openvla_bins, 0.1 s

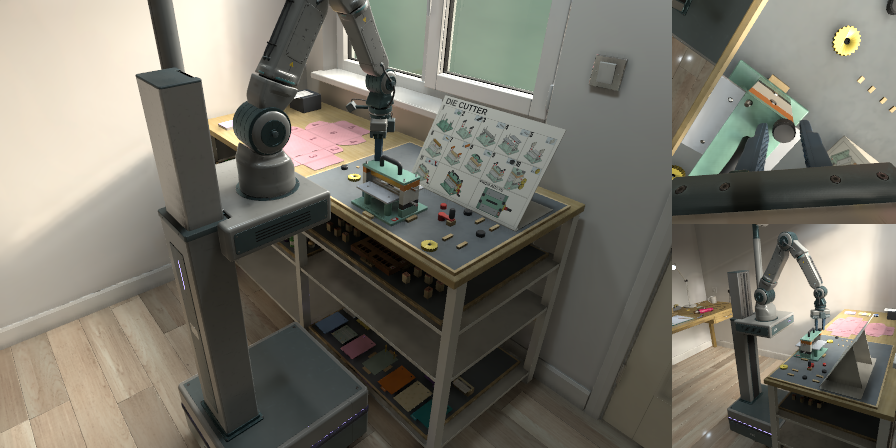R 130 -214 1462, 2 85 52, 16 -52 84, 34. Base. Camera 738, -2 -85 -52

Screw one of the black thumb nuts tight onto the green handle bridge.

128 128 128 128 93 107 78 128 128 128
